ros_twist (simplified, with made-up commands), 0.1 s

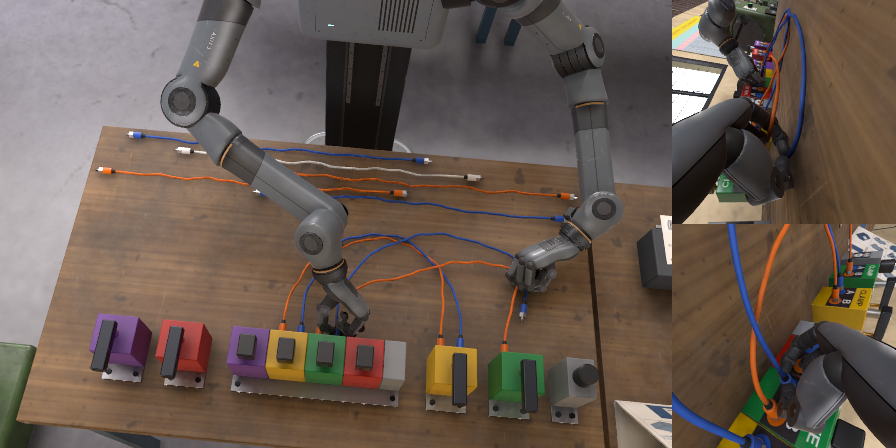R 669 -10 40, 68 -27 -68, 15 96 -24, 0, tips 13 36 107, 25 56 109, 6 45 63, -14 42 56. L 528 371 7, 69 -6 -72, -15 96 -22, 0, tips 17 -38 108, 24 -52 109, 6 -45 65, -13 -42 58. Base. Camera 992 -3 1234, -43 -2 -90, -10 99 2

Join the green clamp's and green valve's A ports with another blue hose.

right_twist: {linear: {x: 0.000, y: 0.000, z: 0.000}, angular: {x: 0.00, y: 0.00, z: 0.00}}
right_gripper: {position: 0.000}
right_thumb: {thumb_x: 0.000, thumb_y: 0.000, thumb_z: 0.000}
right_index: {index_x: 0.000, index_y: 0.000, index_z: 0.000}
right_middle: {middle_x: 0.000, middle_y: 0.000, middle_z: 0.000}
right_ring: {ring_x: 0.000, ring_y: 0.000, ring_z: 0.000}
left_twist: {linear: {x: 0.000, y: 0.000, z: 0.000}, angular: {x: 0.00, y: 0.00, z: 0.00}}
left_gripper: {position: 0.031}
left_thumb: {thumb_x: 0.010, thumb_y: 0.053, thumb_z: 0.011}
left_index: {index_x: 0.011, index_y: -0.052, index_z: 0.000}
left_middle: {middle_x: 0.000, middle_y: 0.000, middle_z: 0.000}
left_ring: {ring_x: 0.000, ring_y: 0.000, ring_z: 0.000}
cmd_vel: {linear: {x: 0.000, y: 0.000}, angular: {z: 0.00}}
